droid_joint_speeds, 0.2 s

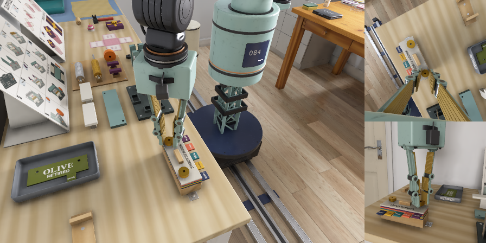R joints 49 45 110 -1 25 -15, 507 -557 85, 0 0 -100, -56 -83 0, 25. Torso joints 157. Camera 933 -697 552, -68 28 -68, 38 93 1

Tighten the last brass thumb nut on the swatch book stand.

[0.00, 0.01, -0.03, 0.00, 0.05, 1.57, 0.91, 0.000]
